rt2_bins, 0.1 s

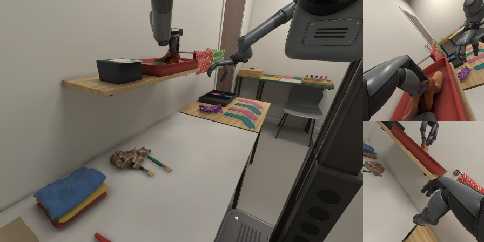R 473 -320 1124, 30 15 -94, 83 44 33, 67, tips 17 5 123, 27 88 124, 6 89 124, -16 88 121. L 631 -96 1268, 14 -42 -89, -22 87 -45, 3, tips 17 -33 124, 24 -51 125, 6 -54 126, -12 -46 120. Base. Camera 117 689 1317, 46 -77 -43, -85 -52 2

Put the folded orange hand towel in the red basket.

0 128 128 128 128 128 128 78 128 128 128 128 128 128 128 128 128 128 128 128 131 126 135 129 125 132 255 128 128 128 128 128 128 128 128 128 128 128 128 128 128 128
